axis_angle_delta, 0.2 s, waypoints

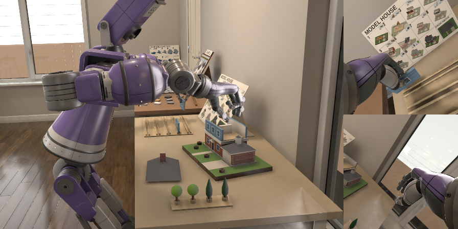R 419 -408 316, 40 15 -91, 85 31 42, 18, tips 15 30 125, 24 63 125, 6 63 125, -10 41 66. L 413 623 120, 0 1 -100, -100 0 0, 5, tips 16 -37 124, 24 -57 125, 7 -55 126, -10 -42 57. Base. Camera 150 -1354 592, 10 96 -27, 99 -11 -2

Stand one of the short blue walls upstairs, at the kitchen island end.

right position: 0.0 0.0 0.0; gripper: 1.9; thumb: 0.0 0.0 0.0; index: 0.0 -0.1 0.0; middle: 0.0 0.0 0.0; ring: 0.0 0.0 0.0
left position: 0.0 0.0 0.7; rotation: -0.80 0.60 0.04 0.1; gripper: 0.0; thumb: -0.1 -0.4 -0.1; index: 0.0 0.2 -0.1; middle: 0.0 0.5 -0.2; ring: 0.0 0.0 0.1
base: 0.0 0.0 0.0
